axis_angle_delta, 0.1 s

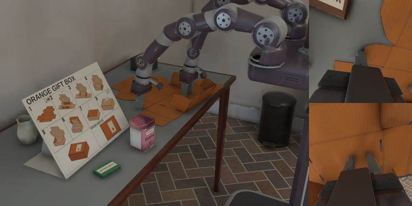R 481 -45 796, 11 -1 -99, -12 -99 0, 40. L 608 191 796, 14 1 -99, -12 -99 -3, 0. Base. Camera -266 1573 1579, 45 -78 -43, -87 -50 0

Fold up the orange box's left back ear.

right position: -0.1 0.0 -1.0; rotation: 0.98 -0.16 0.14 0.3
left position: 0.0 -0.4 1.2; rotation: -0.98 -0.09 0.17 0.5
base: 0.0 0.0 0.0
